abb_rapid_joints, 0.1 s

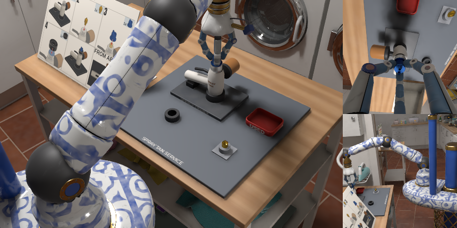R joints -15 51 38 62 -30 76 -134, 548 325 1019, -1 0 -100, -100 -6 1, 19, tips 0 -18 146, 15 9 147, -15 8 146. Torso joints 570. Base. Camera 88 -527 1699, 25 69 -68, 92 -39 -5
MoveAbsJ [-15.0,51.4,38.4,61.5,-29.9,76.4,-134.4], vmax, fine, tool0;
g_MoveTo 19.3;
Set_thumb [0.0,-18.2,145.9];
Set_index [15.3,8.6,146.6];
Set_middle [-15.0,8.2,146.4];
Set_torso [569.9];
Set_base [0.0,0.0,0.0];

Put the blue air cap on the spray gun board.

MoveAbsJ [-15.0,51.2,38.5,61.1,-29.8,76.9,-134.6], vmax, fine, tool0;
g_MoveTo 4.7;
Set_thumb [0.0,-10.9,142.7];
Set_index [3.5,2.1,140.7];
Set_middle [-3.9,2.0,140.3];
Set_base [0.1,0.1,0.0];
